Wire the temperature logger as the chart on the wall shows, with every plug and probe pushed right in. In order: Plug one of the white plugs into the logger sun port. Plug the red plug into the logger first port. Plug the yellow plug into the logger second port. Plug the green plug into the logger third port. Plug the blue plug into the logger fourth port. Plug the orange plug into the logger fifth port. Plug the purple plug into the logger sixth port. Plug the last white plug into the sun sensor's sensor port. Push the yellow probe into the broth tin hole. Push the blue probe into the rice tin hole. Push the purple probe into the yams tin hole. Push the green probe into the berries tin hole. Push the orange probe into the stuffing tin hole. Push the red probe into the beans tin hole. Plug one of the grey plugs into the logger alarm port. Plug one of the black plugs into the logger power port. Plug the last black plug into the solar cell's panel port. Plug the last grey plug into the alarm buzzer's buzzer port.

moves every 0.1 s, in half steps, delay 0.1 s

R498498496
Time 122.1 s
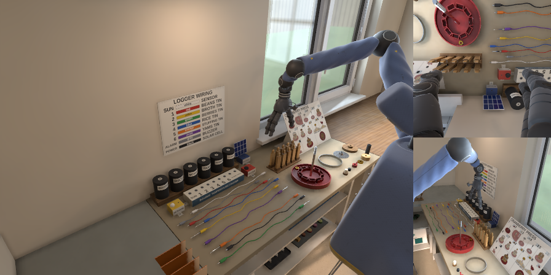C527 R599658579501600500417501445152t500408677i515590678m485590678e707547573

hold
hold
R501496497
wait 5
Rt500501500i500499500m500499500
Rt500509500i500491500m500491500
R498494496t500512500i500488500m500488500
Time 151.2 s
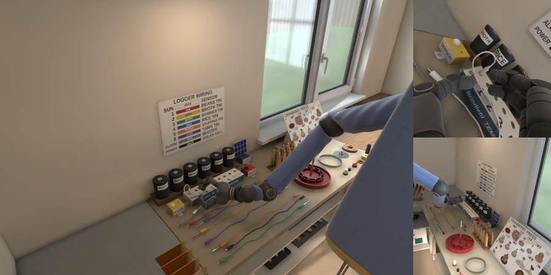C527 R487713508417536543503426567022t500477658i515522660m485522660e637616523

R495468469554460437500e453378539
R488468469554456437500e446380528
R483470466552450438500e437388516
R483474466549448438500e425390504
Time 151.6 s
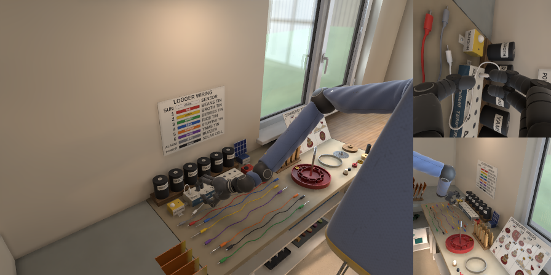C527 R486707502425554538452416524022t500477658i515522660m485522660e624591529

R481478465547444442500e416398492
R479482464544440442500e429428486
R480488463541438443500e426438476
R482492464539436447500e411430465
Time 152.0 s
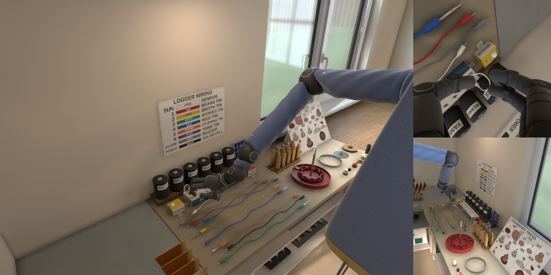C527 R483704495436571530423443470022t500477658i515522660m485522660e608573527

R478492463535432449500e420442466
R479496462533428450500e421450460
R480500463531424453500e429464459
R479502462527422455500e428466457
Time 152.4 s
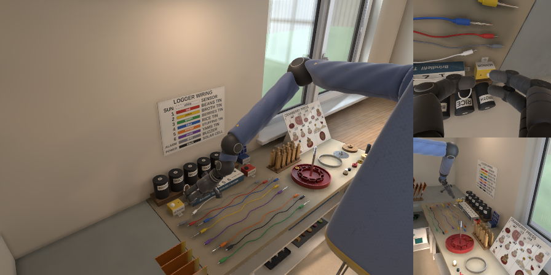C527 R479704488451584521440484422022t500477658i515522660m485522660e592562519

R479506464522422460500e421458448
R479510464518420462500e416456438
R482516468514416464500e416464433
R484522472511416467500e421476429
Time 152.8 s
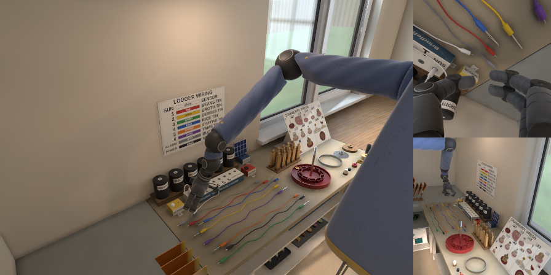C527 R476707480468594510495509401022t500477658i515522660m485522660e576553507

R485522479506420471500e441504446
R489530479502426473500
R488526488497438477500e477572477
R494536487494452480500e492596486
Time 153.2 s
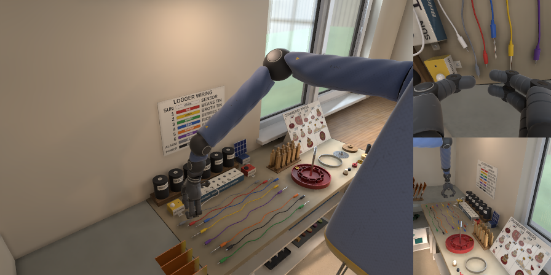C527 R473713476486599500553508415022t500477658i515522660m485522660e566558497

R498536492496474488500e496584488
R496528491500490496500e497562489
R500520488e501544494
R500506496e500518496
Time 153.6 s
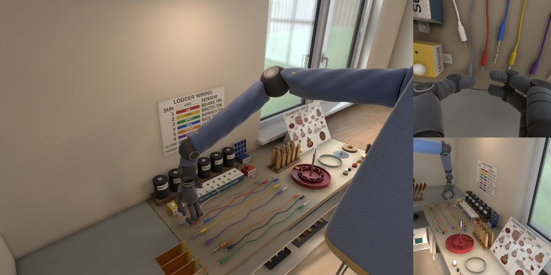C527 R472720474494600495567500426022t500477658i515522660m485522660e565571496

hold
hold
R511510509e515526509
R522522518498500499500e526546518
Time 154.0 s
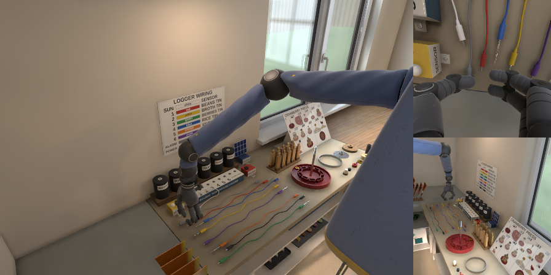C527 R472721474494600495567501426022t500477658i515522660m485522660e567573497

R528532524491500495500e519552511
R524532526487498490500e511550497
R517532518491498492500e505554491
R512530507e502546492
